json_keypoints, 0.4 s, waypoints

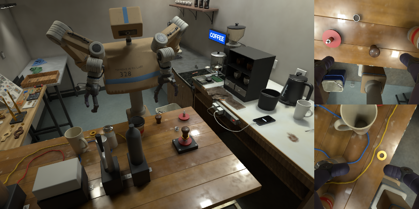R 370 -308 1306, 12 -32 -94, -93 -37 1, 48, tips 0 -33 131, 0 32 131. L 420 99 1313, -1 0 -100, 16 -99 0, 106, tips 0 62 146, 0 -61 147. Base. Camera 1227 -196 1829, -80 24 -55, 32 95 -5
{"right": {"points": [355.3, -268.8, 1418.6, 401.8, -295.1, 1305.8, 338.3, -320.3, 1306.2], "thumb": [0.0, -32.8, 130.6], "index": [0.0, 32.1, 131.3]}, "left": {"points": [421.1, 98.8, 1433.4, 430.4, 36.7, 1313.3, 409.8, 160.8, 1313.5], "thumb": [0.0, 61.6, 146.3], "index": [0.0, -60.8, 146.9]}, "base": [0.0, 0.0, 0.000]}

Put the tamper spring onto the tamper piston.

{"right": {"points": [355.0, -268.3, 1418.8, 401.7, -294.6, 1306.1, 337.6, -319.9, 1306.5], "thumb": [0.0, -32.9, 130.5], "index": [0.0, 32.7, 130.8]}, "left": {"points": [450.8, 123.9, 1340.4, 471.5, 78.6, 1220.2, 430.3, 170.2, 1220.6], "thumb": [0.0, 51.6, 146.4], "index": [0.0, -42.9, 146.9]}}
